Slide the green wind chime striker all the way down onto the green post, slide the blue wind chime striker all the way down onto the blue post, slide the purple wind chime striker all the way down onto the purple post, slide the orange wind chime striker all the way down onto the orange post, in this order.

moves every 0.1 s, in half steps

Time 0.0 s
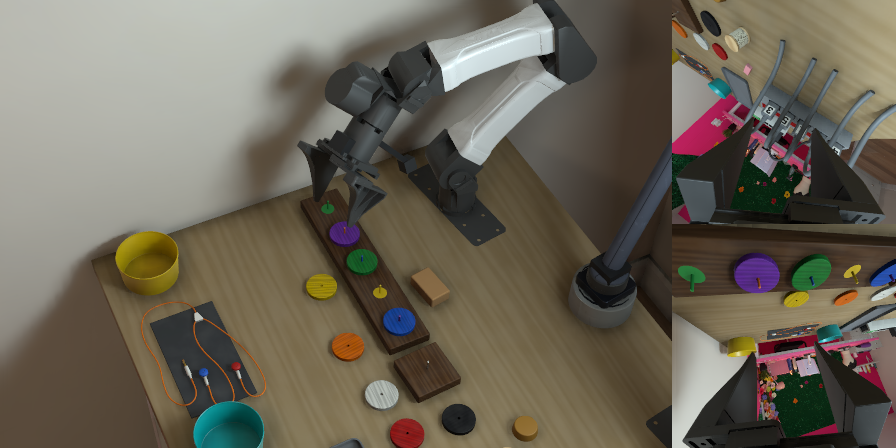C549 R496835544447566447569497428075 L584828408430571500538539416075

R500500500500500500487
R503504497503500494500
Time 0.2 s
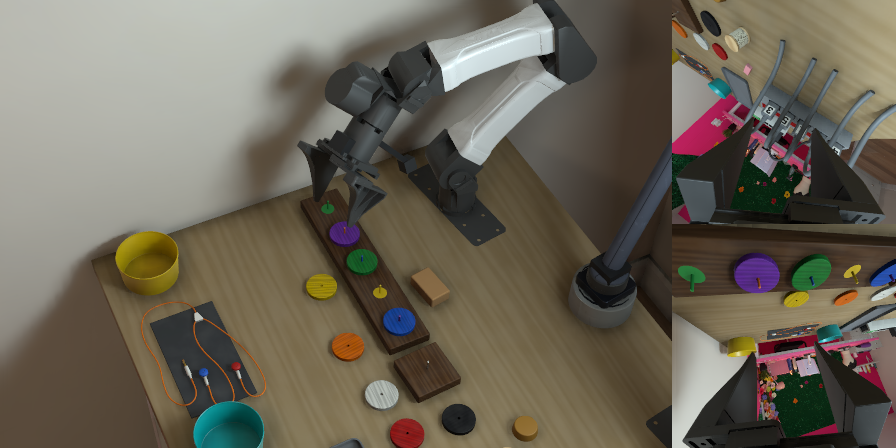C549 R496835544447567447569497428064 L584828408430571500538539416075

R510510493507500487500
R520520483516498473500
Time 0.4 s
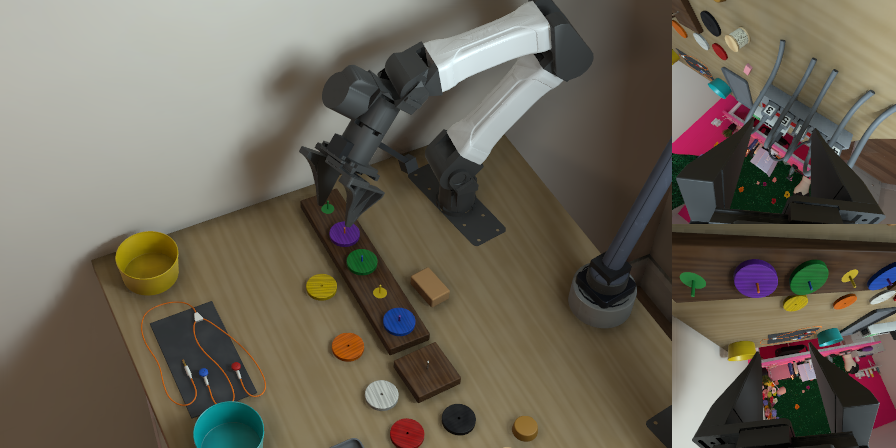C549 R497836544451571449569496428062 L584828408430571500538539416075

R530532474528498462500
R539540468539496457500
